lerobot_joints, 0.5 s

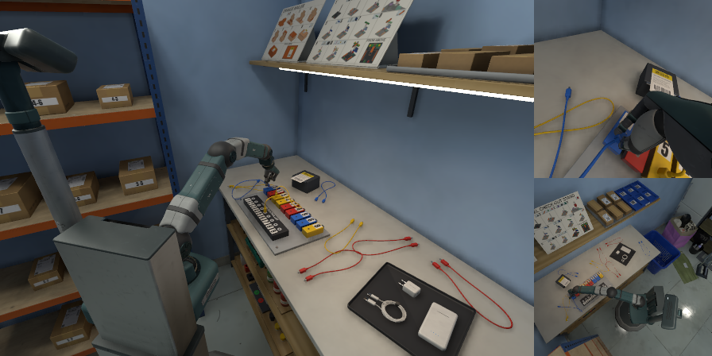R joints 10 54 60 39 40, 784 -88 81, 2 39 -92, 73 -64 -25, 0, tips 0 37 123, 17 49 125, 6 45 63. Torso joints 603. Base. Camera -438 -438 742, 86 25 -45, 26 -96 -3
{"j1.pos": 9.5, "j2.pos": 53.9, "j3.pos": 60.0, "j4.pos": 38.6, "j5.pos": 39.7, "grip.pos": 0, "thumb_x.pos": 0.0, "thumb_y.pos": 37.2, "thumb_z.pos": 122.6, "index_x.pos": 17.0, "index_y.pos": 49.4, "index_z.pos": 125.0, "middle_x.pos": 6.4, "middle_y.pos": 45.2, "middle_z.pos": 62.9, "t1.pos": 603.0, "forward.pos": 0.0, "left.pos": 0.0, "turn_left.pos": 0.0}

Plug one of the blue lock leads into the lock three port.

{"j1.pos": 9.5, "j2.pos": 54.7, "j3.pos": 59.9, "j4.pos": 37.9, "j5.pos": 39.7, "grip.pos": 0, "thumb_x.pos": 15.9, "thumb_y.pos": 55.5, "thumb_z.pos": 119.6, "index_x.pos": 19.3, "index_y.pos": 36.9, "index_z.pos": 120.0, "middle_x.pos": 6.4, "middle_y.pos": 44.2, "middle_z.pos": 65.9, "t1.pos": 603.0, "forward.pos": 0.0, "left.pos": 0.0, "turn_left.pos": 0.0}
